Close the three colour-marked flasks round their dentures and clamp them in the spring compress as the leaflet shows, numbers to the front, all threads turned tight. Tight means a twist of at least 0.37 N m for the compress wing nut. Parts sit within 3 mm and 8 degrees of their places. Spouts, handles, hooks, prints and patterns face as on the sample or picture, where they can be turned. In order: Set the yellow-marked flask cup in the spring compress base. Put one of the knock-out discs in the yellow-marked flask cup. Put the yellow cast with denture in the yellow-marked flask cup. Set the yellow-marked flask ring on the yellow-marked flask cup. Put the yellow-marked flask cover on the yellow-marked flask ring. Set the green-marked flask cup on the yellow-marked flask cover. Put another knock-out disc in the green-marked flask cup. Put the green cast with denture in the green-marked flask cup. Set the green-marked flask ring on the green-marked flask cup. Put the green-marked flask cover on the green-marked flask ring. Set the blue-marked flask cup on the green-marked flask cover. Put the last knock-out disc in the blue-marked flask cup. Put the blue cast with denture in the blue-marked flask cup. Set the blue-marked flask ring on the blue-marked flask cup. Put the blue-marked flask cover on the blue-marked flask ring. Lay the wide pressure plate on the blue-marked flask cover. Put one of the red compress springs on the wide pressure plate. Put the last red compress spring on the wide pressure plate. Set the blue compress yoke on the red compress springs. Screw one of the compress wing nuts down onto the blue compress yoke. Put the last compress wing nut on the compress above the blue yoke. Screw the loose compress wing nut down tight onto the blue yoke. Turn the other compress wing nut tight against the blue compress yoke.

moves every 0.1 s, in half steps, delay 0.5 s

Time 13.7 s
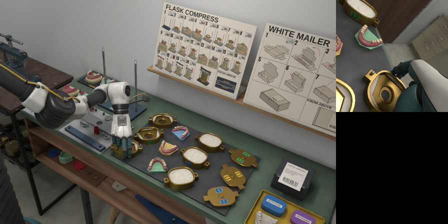C536 R466718494500600500516500401081t515498624i523596626m506593625r490540566l478539560e416647457

Rr500500497l500500498
hold
Rm499475496r500501497l500501498
hold
R498494499
R498478499r500501499l500501498
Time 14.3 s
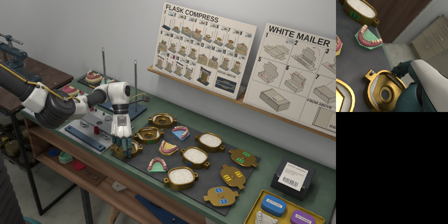C536 R466718494500600500516500401078t515501625i524595626m506593625r490540561l479540555e416647457

R498458501499498498500
R496432507499492498500
R489418514500482500500r499501499
R479426529500462500500
R473448543498446501500
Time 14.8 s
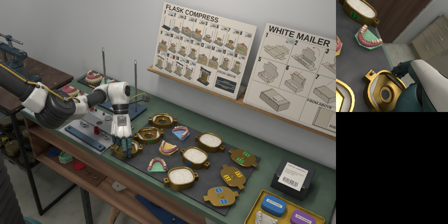C536 R466718494500600500516500401078t515501625i524595626m506593625r490541557l478541552e416647457

R467472558498434501500
R467482566501430502500
R467490570501426502500
R470496574500426500500
R470502574500428500500
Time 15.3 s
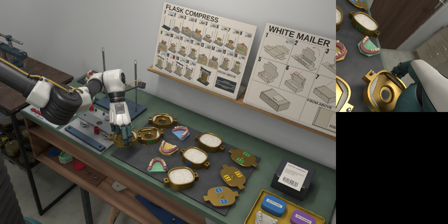C536 R464704498501600500532500405078t515501625i524595626m506593625r490542556l478541551e423637450

R473506572500428500500
R474506574502428499500
R476506574502426499500
R478504575502428499500
R478502575500428500500
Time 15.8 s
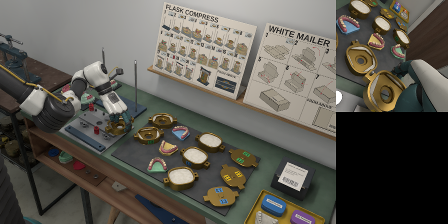C536 R457702513500600499578499438078t515501625i524595626m506593625r490542556l478541551e416646451

R481502577500428500500
R481502577500426500500
R481500577502426499500
R480500575502428499500
R483500576502428501500
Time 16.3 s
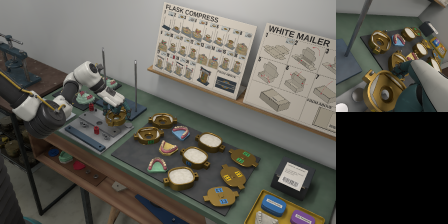C536 R452705530500600500600500491078t515501625i524595626m506593625r490542556l478541551e408654453

R487498577501428502500
R495498581501430502500
R506498584500434500500
R517506580502444499500
R525514572502456499500
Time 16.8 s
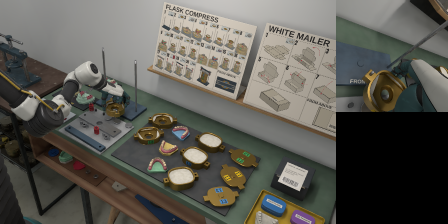C536 R448706548501600499588500548078t515501625i524595626m506593625r490542556l478541551e405657457

R520528548502472501500
R510534526501486502500
R502526506500494500500
hold
hold
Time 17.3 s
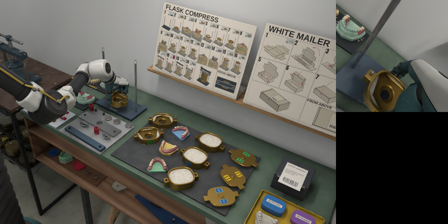C536 R449708567501600499552500585078t515501625i524595626m506593625r490542556l478541551e405655470

hold
hold
hold
hold
R499498498
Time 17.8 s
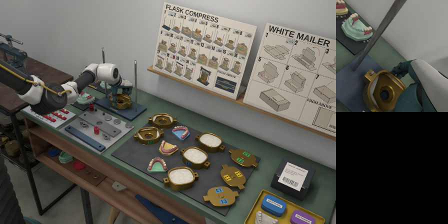C536 R451714572500600499543501590078t515501625i524595626m506593625r490542556l478541551e402654480

R501502496
R501504496
R499504496
R498504499
R498504499
Ri497475499m500475496r500501500
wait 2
